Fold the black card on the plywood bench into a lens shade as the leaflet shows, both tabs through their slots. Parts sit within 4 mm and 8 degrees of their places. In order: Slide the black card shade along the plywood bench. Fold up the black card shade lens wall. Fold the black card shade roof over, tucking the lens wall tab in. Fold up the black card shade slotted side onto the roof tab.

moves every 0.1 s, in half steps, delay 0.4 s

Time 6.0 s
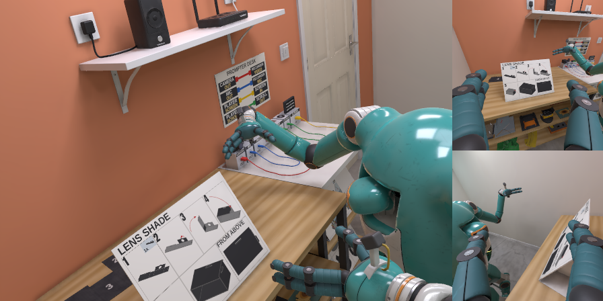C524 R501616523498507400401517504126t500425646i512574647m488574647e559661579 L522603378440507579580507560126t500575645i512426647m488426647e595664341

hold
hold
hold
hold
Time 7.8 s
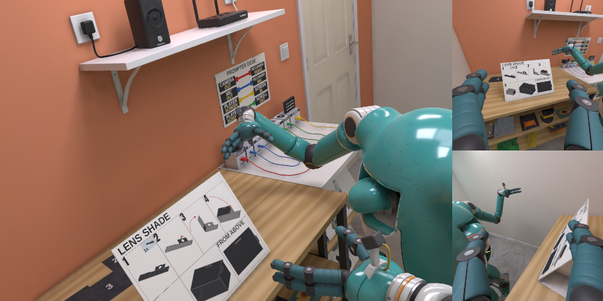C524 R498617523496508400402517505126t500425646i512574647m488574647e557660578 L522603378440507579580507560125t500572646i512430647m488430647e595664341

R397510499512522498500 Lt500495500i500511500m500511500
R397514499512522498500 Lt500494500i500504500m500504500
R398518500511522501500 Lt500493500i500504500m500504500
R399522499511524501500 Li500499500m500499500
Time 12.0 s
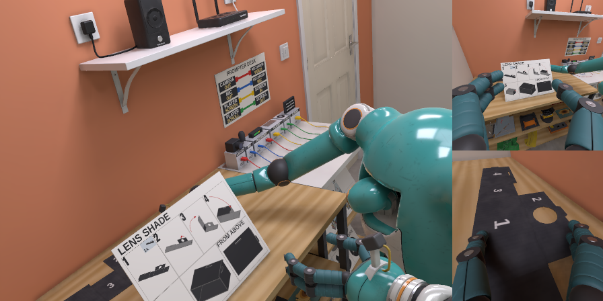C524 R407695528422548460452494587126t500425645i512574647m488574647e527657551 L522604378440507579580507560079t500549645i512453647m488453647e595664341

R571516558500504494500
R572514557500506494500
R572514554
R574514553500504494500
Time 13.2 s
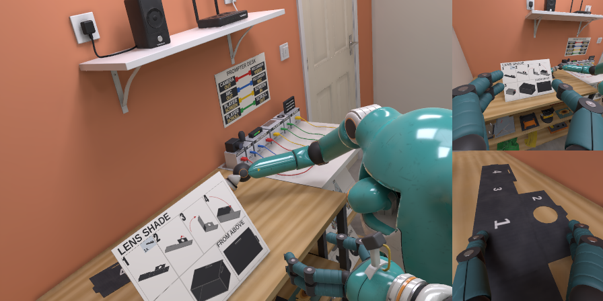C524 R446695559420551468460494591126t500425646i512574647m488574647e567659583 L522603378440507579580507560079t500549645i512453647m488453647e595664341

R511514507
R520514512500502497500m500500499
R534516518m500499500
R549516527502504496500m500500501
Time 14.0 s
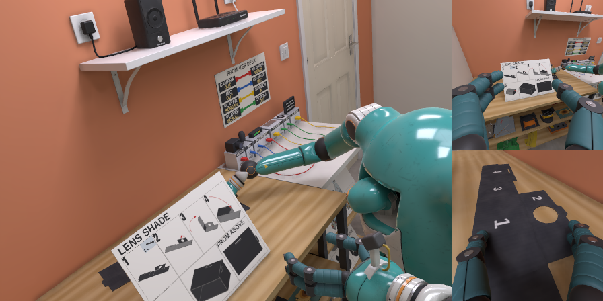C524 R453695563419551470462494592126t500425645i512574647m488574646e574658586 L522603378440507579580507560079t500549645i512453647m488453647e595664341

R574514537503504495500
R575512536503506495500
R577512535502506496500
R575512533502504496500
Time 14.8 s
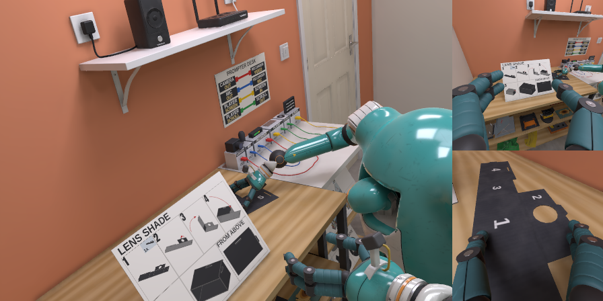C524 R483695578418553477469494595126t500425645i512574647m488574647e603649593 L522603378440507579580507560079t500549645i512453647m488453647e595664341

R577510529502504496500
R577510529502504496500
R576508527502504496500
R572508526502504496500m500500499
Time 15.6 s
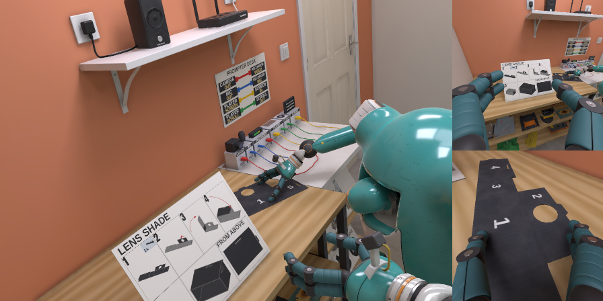C524 R513694591418555484477495597126t500425645i512574647m488574647e631642586 L522603378440507579580507560079t500549645i512453647m488453647e595664341

Rt500501501
Rm500500501
hold
R501496502502500499500t500501500
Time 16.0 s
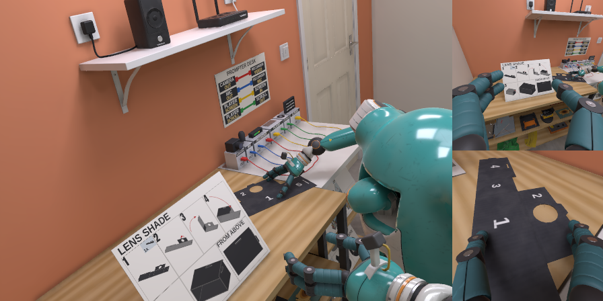C524 R518694593418556485478495597126t500424645i512574647m488574646e635642583 L522603378440507579580507560079t500549645i512453647m488453647e595664341

R503486500
R503468500
R502450499
R499434498t500499500
R499424498
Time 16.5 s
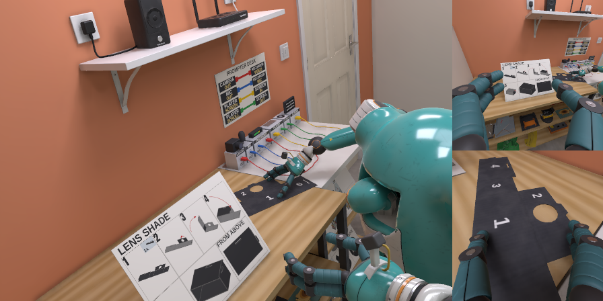C524 R519694593419556485478495598126t500425646i512574647m488574647e636641583 L522603378440507579580507560079t500549645i512453647m488453647e595664341

R499430498e508474503
R500448500e507494496
R500468500e503498497
R500488500e502498499
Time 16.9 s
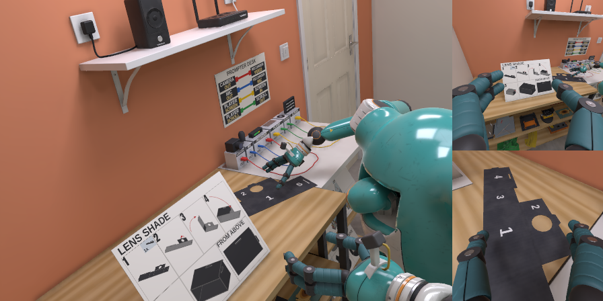C524 R519682593419556485478494597126t500425646i512574647m488574647e637634585 L522603378440507579580507560079t500549645i512453647m488453647e594664341

Re500502500
hold
hold
B499499499
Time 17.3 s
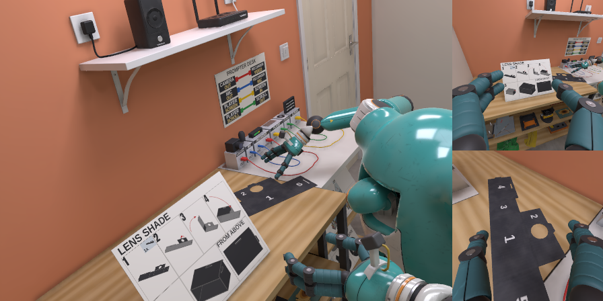C524 R519672593419556485478494597126t500425646i512574647m488574647e639629586 L522603378440507579580507560079t500549645i512453647m488453647e594664341

B495495494
B490489488
B485483482
B480478477
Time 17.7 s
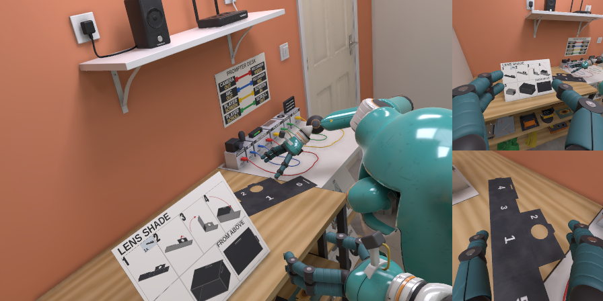C524 R519672593419556485478494597126t500425646i512574647m488574647e639630586 L522603378440507579580507560079t500549645i512453647m488453647e595664341

B476474472
B473471467
B470469464
B468467463
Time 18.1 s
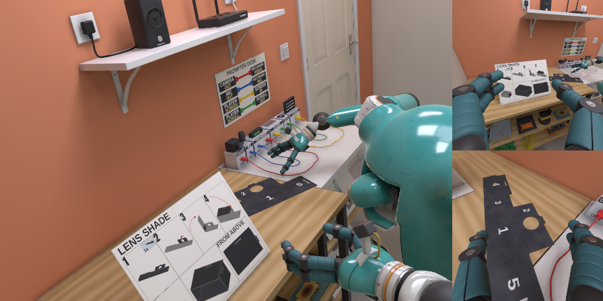C524 R528672602418556488482494598126t500425646i512574647m488574647e646629589 L522603388443507582582507557079t500549645i512453647m488453647e594664346

B467465461
B467465461
B468466462
B470468464
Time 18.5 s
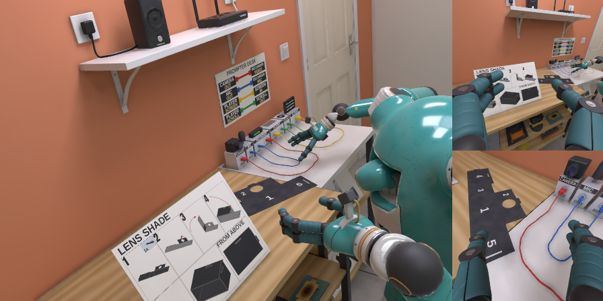C524 R556672627417556498494494600126t500425646i512574647m488574647e673630602 L526603415453507588588507547079t500549645i512453647m488453647e592664367

B472471467
B475474470
B479478475
B484482480
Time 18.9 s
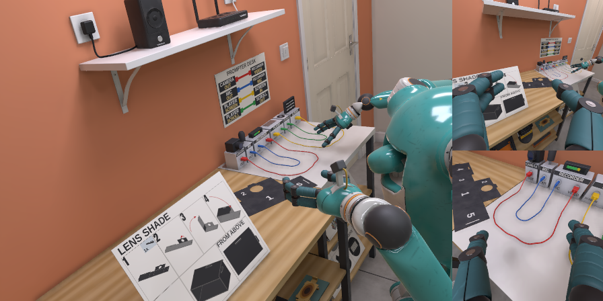C524 R587672649418556507505494600126t500425646i512574647m488574647e700630610 L532603442463507593593507536079t500549645i512453647m488453647e592664387

B489487486
B494493492
hold
hold
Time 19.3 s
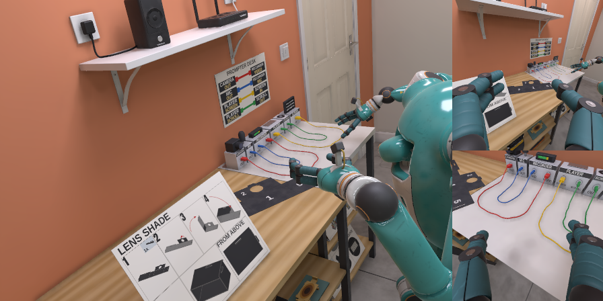C524 R609672662418556514513494599126t500425646i512574647m488574647e719630614 L539603459471507595595507529079t500549645i512453647m488453647e593664399

hold
hold
hold
hold
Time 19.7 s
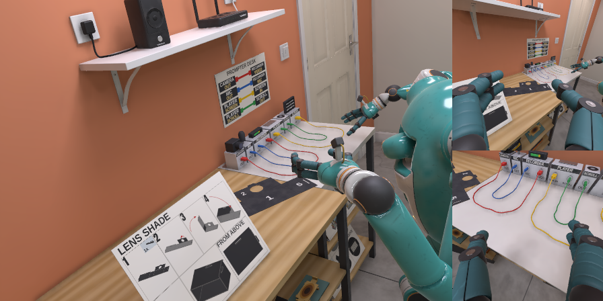C524 R613672664419556515514494599126t500425646i512574647m488574647e722630614 L539603462472507596596507528079t500549645i512453647m488453647e594664402

hold
E502499
E516499
E544498
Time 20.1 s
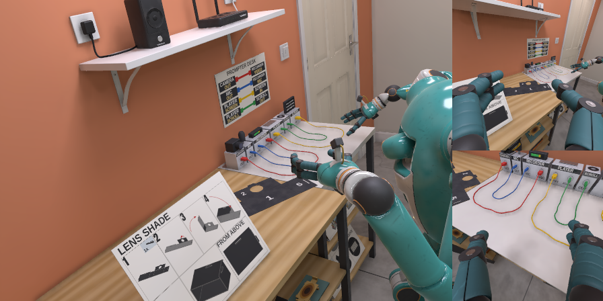C524 R613672664419556515514494599126t500425646i512574647m488574647e722630614 L539603462472507596596507528079t500549645i512453647m488453647e594664402

E578496
E607495
E622494
E619494
E599495
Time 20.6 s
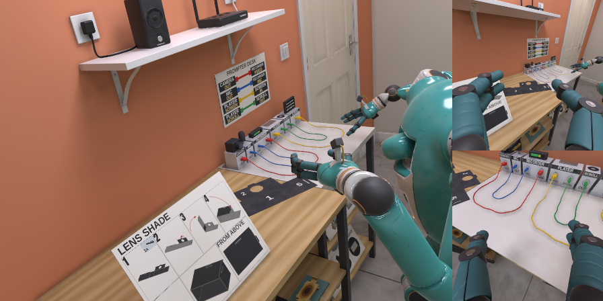C524 R613672664419556515514494599126t500425646i512574647m488574647e722630614 L539603462472507596596507528079t500549645i512453647m488453647e594664402

E564497
hold
hold
hold
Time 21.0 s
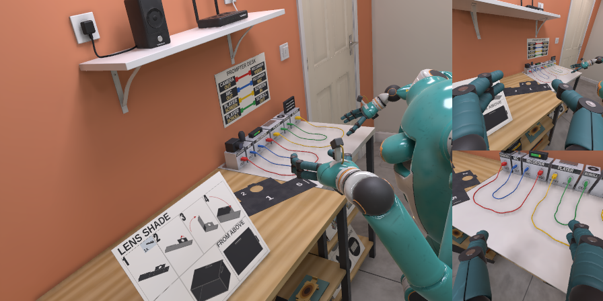C524 R613672664419556515514494599126t500425646i512574647m488574647e722630614 L539603462472507596596507528079t500549645i512453647m488453647e594664402

hold
hold
hold
R490500495499498498500t500503500i500498500m500497500e495502506 L497504511
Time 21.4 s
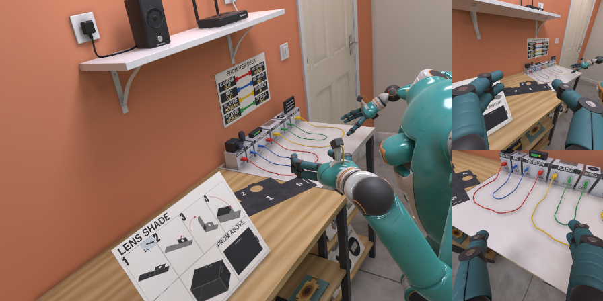C524 R613672664419556515514494599126t500425646i512574647m488574647e722630614 L539603462472507596596507528079t500549645i512453647m488453647e594664402

R477498488501498496500t500511500i500489500m500489500e490504514 L492506528497500499500
R460496481500496494500t500511500i500488500m500489500e481504525 L486512548493500498500
R445494473500494492500t500510499i500489499m500490499e473492540 L481516565491500499500
R432494465501494489500t500507499i500490499m500490499e459482555 L473524582491500499500
R422490459502494487500t500506500i500489500m500489500e447480565 L471524595491500499500
R417492457502492485500t500506500i500488500m500488500e434486569 L470528599491498497500
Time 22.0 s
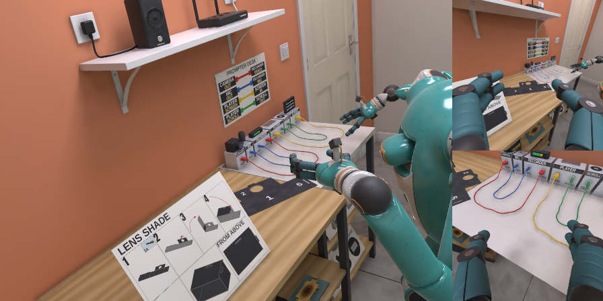C524 R609672662420558514513494599118t500432646i512567647m488567647e720630617 L538604466472509596596507527079t500549645i512453647m488453647e592663403

R418492459500492485500t500506500i500487498m500488499 L470530599489498497500
R418494459500492485500t500507500i500488494m500488495 L470534598487500498500
R417494457502490485500t500508500i500487488m500488490 L470534598488500495500
R417496457501490483500t500509499i500488486m500487485 L471536595488498495500e454492554
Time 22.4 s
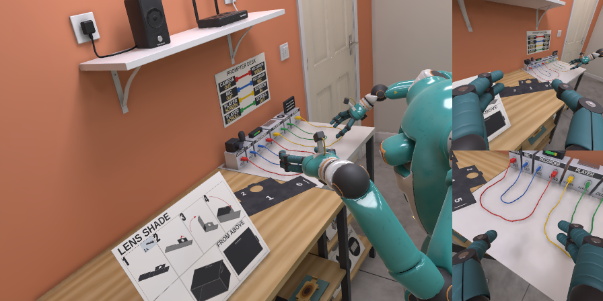C524 R594670654425565511507492599096t500441646i512553647m488554647e708627631 L532610484472516595596507527079t500549645i512453647m488453647e584662408

R417496457499490484500t500509496i500496493m500496493 L472538597487498498500
R419498456499490484500t500509492i500497495m500497493 L471540595487500498500
R422498458501488483500t500510489m500498497e376412533 L473540588486500496500
R439498467502490487500t500511489i500501500m500500499e396410516 L480534569489498497500
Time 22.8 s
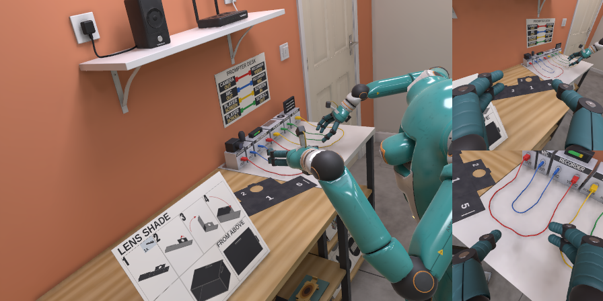C524 R579670646431572507500491600074t500448646i512538641m488540642e694624641 L527616503473524593596507526079t500549645i512453647m488453647e576659415

R457498478501494491500t500509497i500497498m500497499e428444506 L484526549493498498500
R467502483500496492500t500497502i500500499m500499500e449494505 L489522537493500498500
R468502485500496492500t500499498e460538506 L491520537493500498500e488500514
R460502481500494492500t500501497i500498500m500498499e456568506 L488522542493498498500e492494534
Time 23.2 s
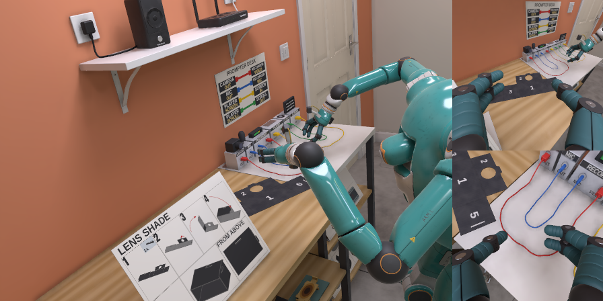C524 R560670636442581502491491599052t500463637i512531631m488532631e663605651 L520626525473535590596507526079t500549645i512453647m488453647e566657430

R447502473500492487500t500508496i500494499m500494498e433596500 L483528553491500499500
R437508465501490483500t500501498i500500501m500500499e407596491 L481546567488500495500
R427512460500488479500t500499498m500502501e389574480 L477556574484498497500
R420510460502486479500 L476560577482498497500
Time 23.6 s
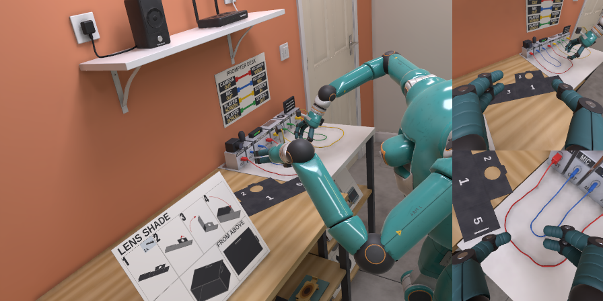C524 R553670633447585501488492599049t500465635i512531630m488531631e655607652 L517631532474539588596507526079t500549645i512453647m488453647e563656434

R422510459501484477500t500499499i500502500m500502501 L478564576482500497500
R427518460502484474500 L479576572482500495500
R430522463502484474500 L479580567482498495500
R435526466502484474500 L481584560480498496500e500490567
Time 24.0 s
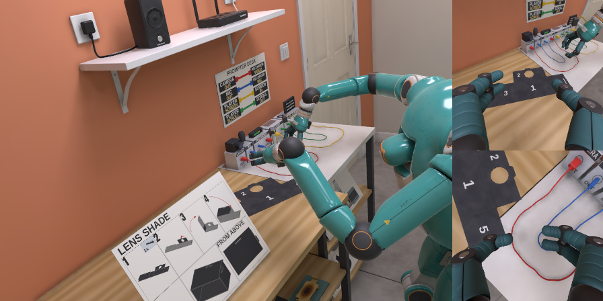C524 R538672625459591496478494597045t500468630i512530631m488530630e629627648 L512641548474549584596507526079t500549645i512453647m488453647e560653449

R445530471502486474500 L486586550480500496500e505492561
R452532475502486474500 L490586541482500495500e507494555
R460536481504486478500 L491580530486498496500e509500543
R470542484502488480500 L492576521491498499500e512506532
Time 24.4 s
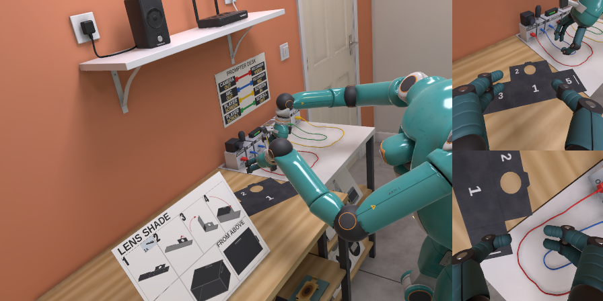C524 R525676617476597494467498594046t500468630i512531631m488531631e610630640 L508656562476559577597507525079t500549645i512453647m488453647e558651459

R477540488502492487500 L496564514e513510521
R485536492502496493500 L499552509e512512513
R490530495 L499538504500500500500e509510510
R495524497500500500500 L499526503e506508506
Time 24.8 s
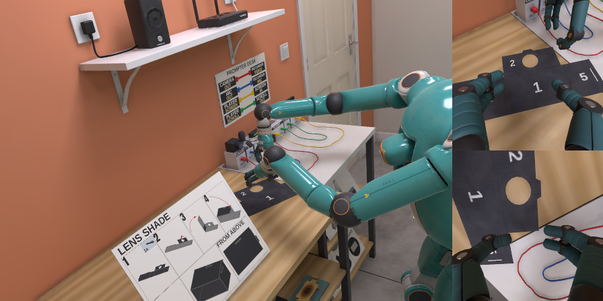C524 R514684611498600493456505589046t500468630i512531631m488531631e587630621 L505677571478570568597507524079t500549645i512453647m488453647e560650473

R496512499 L499514503
hold
hold
hold
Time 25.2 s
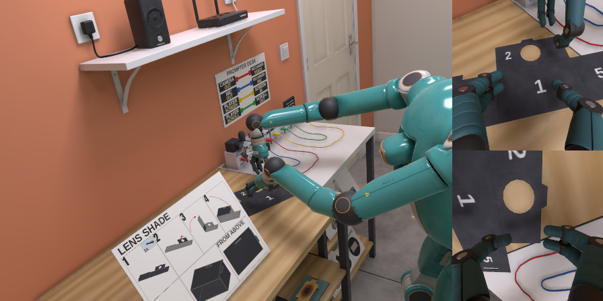C524 R511692610503600494453507588046t500468630i512531631m488531631e583631615 L505687573478571567597507524079t500549645i512453647m488453647e563652475

L499510498
L496524495
L496534495
L496534495500498500500
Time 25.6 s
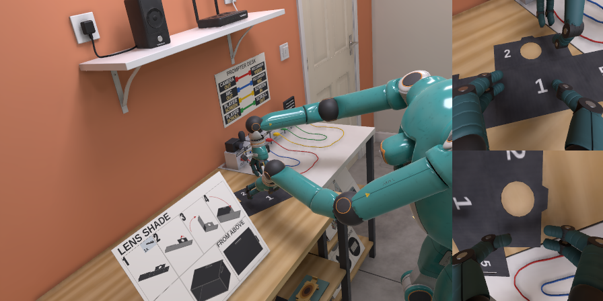C524 R511693610503600494453507588046t500468630i512531631m488531631e583631615 L504688573478570567597507524079t500549645i512453647m488453647e563653475

L497526497
L499524496
L499526496
L499528496497500497500
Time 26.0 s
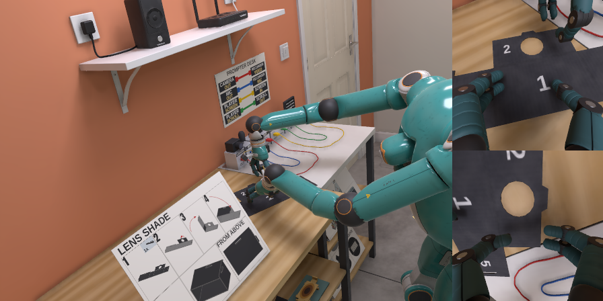C524 R511693610503600494453507588046t500468630i512531631m488531631e583631615 L504694572478571567597507525079t500549645i512453647m488453647e564654475

hold
hold
hold
hold
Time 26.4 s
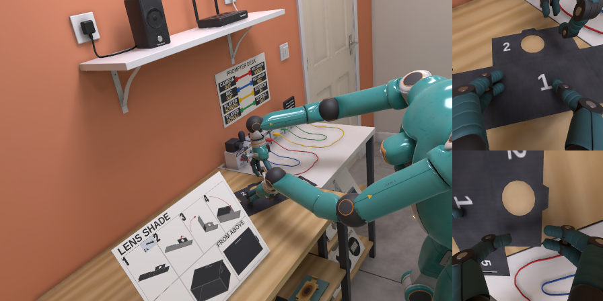C524 R511693610503600494453507588046t500468630i512531631m488531631e583631614 L504694572477569568596508525079t500549645i512453647m488453646e564654475

R497500503 L496530495m500500502
R497504503
R497508503
R495512504 Lm500499502
R495512504500498500500 Lt500500501
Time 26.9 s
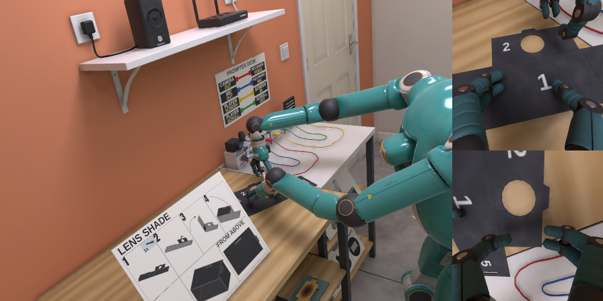C524 R511693609503600494453507588046t500468630i512531631m488531631e583631615 L504694572477569568597508525079t500548645i512453647m488452646e564654475

R495510504
R495510504 L499532496m500498501
R497512503
R497512503 L499530496
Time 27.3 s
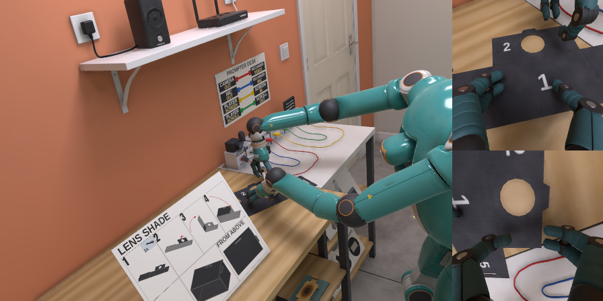C524 R511694610503600494453507588046t500468630i512531631m488531631e583632614 L504694572476569568596508525079t500549645i512453647m488453646e564654475

R497510503 Lm500498501
R496508501 L497530497
R496510501
R494512502
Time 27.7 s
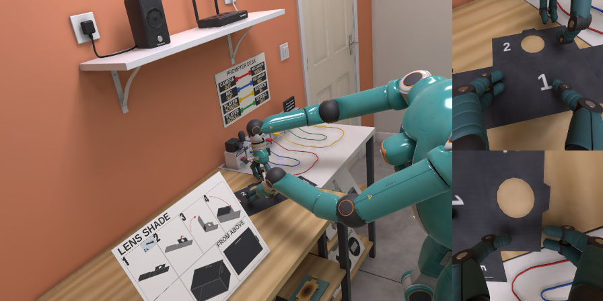C524 R511697610503600494453507588046t500468630i512531631m488531631e583633613 L504694572477569568596508525079t500549646i512453647m488453647e564655475

R496512501
R496502501
hold
Lm500497501
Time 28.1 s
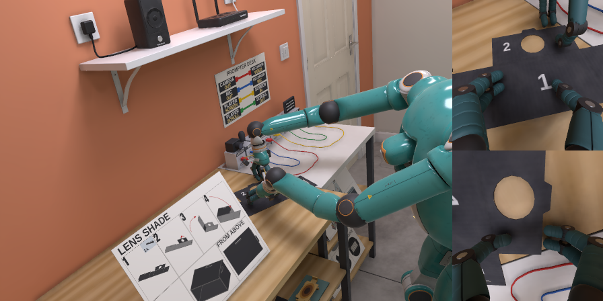C524 R511699610503600494453507588046t500468630i512531631m488531631e583633613 L504694572477569568596508525079t500549646i512453647m488453647e564654475

hold
Lt500501500
Rm500501500
R498504501
R501504496
R503504489
R505504488m500501501
R503504491
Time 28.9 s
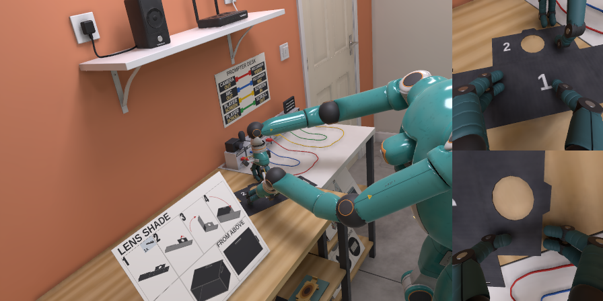C524 R511699610503600494453507588046t500468630i512531631m488531630e583633613 L504694572477569568596508525079t500549646i512453647m488453647e564654475

R502502493 L499532496
R501496496i500496499m500497500 Lm500496501
R501488496i500495499m500496499 Lt500500499m500496500
R500478494i500494498m500495499
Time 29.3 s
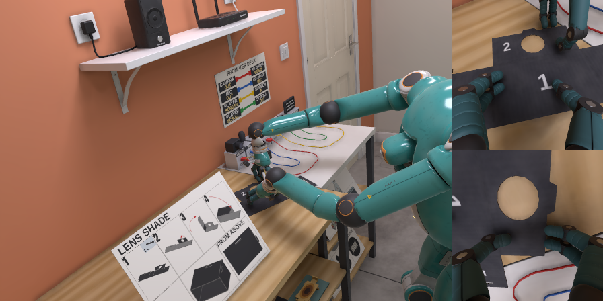C524 R512699609503600494453506588048t500468630i512533631m488533631e584634614 L504694572477569568596508525079t500549646i512453647m488453647e564654475

R503468489i500493498m500494499
R505460484i500492498 Lt500500501m500496501
R509458476i500491497m500493498
R513458469i500491497m500492498
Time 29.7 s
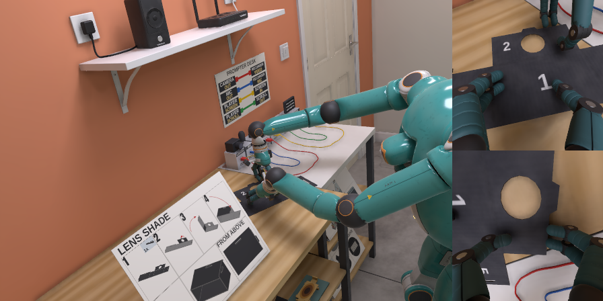C524 R512697608503600494453506588050t500468630i512535632m488535632e584634615 L504694572477569568596508525079t500549645i512453647m488453647e564655475

R518464463i500490497m500491498
R520474458m500492498
R520484458i500492498m500493499
R518494463i500494499 Lt500501501
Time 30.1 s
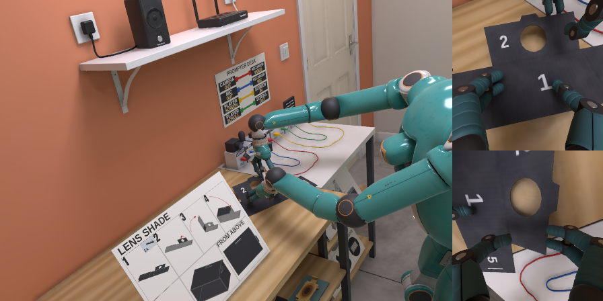C524 R514688605502600495453506588050t500468630i512534631m488534631e586630619 L504694572477569568597508525079t500549645i512453647m488452646e564654475

R511502476i500496500
Ri500499501m500500502
Ri500501502m500502503
Ri500502502m500503503
